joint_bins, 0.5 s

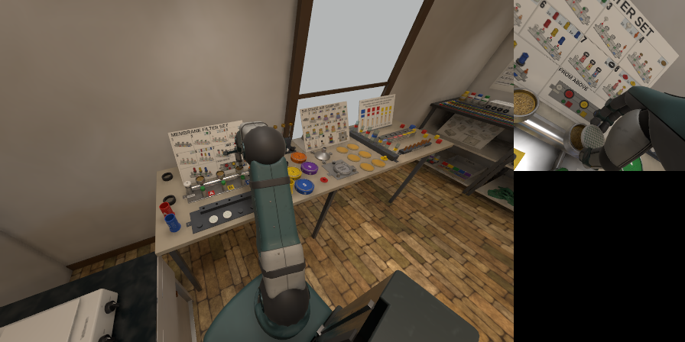R joints 25 33 90 21 0, 649 -262 128, -1 0 -100, 90 -43 -1, 33, tips 16 21 124, 24 69 125, 6 70 125. Torso joints 549. Base. Head -38 41. Camera 7 121 709, 60 -47 -65, -62 -79 0

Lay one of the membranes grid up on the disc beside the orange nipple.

128 137 127 119 128 49 128 128 128 128 128 128 128 128 128 128 128 128 128 128 128
